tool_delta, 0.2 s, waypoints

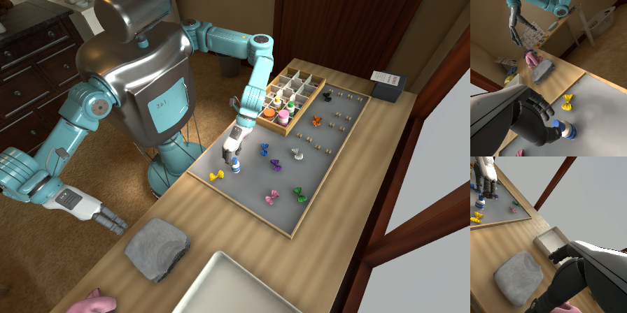R -376 551 218, 0 100 0, 90 0 -44, 96, tips 15 -12 123, 21 106 124, 4 106 125. L -48 663 483, 0 100 0, 58 0 81, 25, tips 15 -27 124, 21 -67 125, 4 -67 125. Base. Camera 763, -5 81 59, 100 7 0

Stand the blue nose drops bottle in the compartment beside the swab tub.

R500501500500500501500t500500500 L500500515500500500499t500500500i501501500m500500500 B500500500
